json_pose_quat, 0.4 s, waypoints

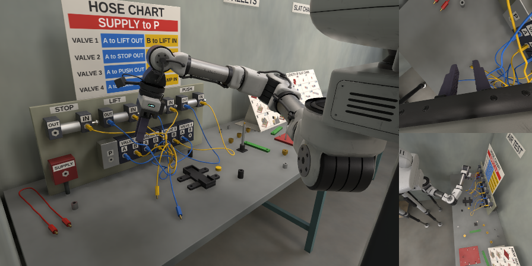R 716 137 230, 14 26 -95, 91 -41 2, 27. Base. Camera 100 467 504, 69 -63 -36, -67 -74 2
{"arm": {"position": [0.716, 0.137, 0.230], "rotation": [0.074, -0.830, -0.538, -0.131], "gripper": 0.027}, "base": [0.000, 0.000, 0.000]}

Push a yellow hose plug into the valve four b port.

{"arm": {"position": [0.696, 0.121, 0.180], "rotation": [0.030, -0.683, -0.728, -0.053]}}
